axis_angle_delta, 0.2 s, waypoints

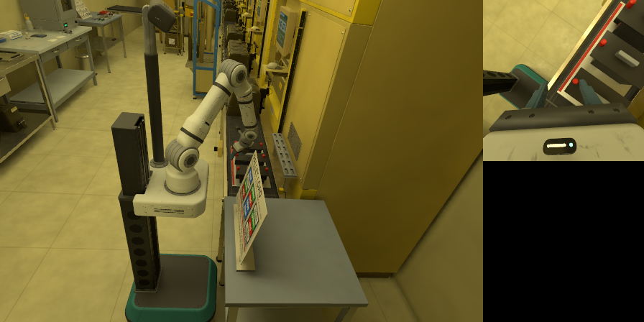R 317 359 159, -27 31 -91, 75 66 0, 63. Base. Camera 209 -997 1048, 9 82 -56, 99 -3 10

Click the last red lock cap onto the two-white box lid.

position: -2.5 -2.8 3.1; rotation: -0.38 0.92 0.09 0.7; gripper: 7.5
base: 0.0 0.0 0.0
